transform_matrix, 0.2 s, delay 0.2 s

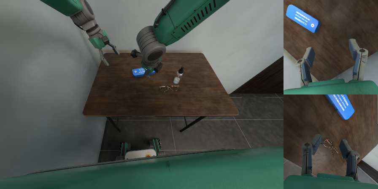R 483 -95 158, 42 -15 -89, 58 -71 40, 46. L 597 114 172, -5 -32 -95, -77 62 -17, 80. Camera 115 -7 508, 55 -5 -83, -10 -100 0
right matrix: 0.696 0.580 0.424 0.483 0.687 -0.710 -0.155 -0.095 0.211 0.399 -0.893 0.158; gripper: 0.046
left matrix: -0.639 -0.768 -0.045 0.597 -0.720 0.618 -0.316 0.114 0.271 -0.169 -0.948 0.172; gripper: 0.080

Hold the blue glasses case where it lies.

right matrix: 0.487 0.669 0.562 0.512 0.849 -0.514 -0.124 -0.093 0.206 0.537 -0.818 0.139
left matrix: -0.392 -0.920 0.000 0.603 -0.839 0.357 -0.411 0.079 0.378 -0.161 -0.912 0.148
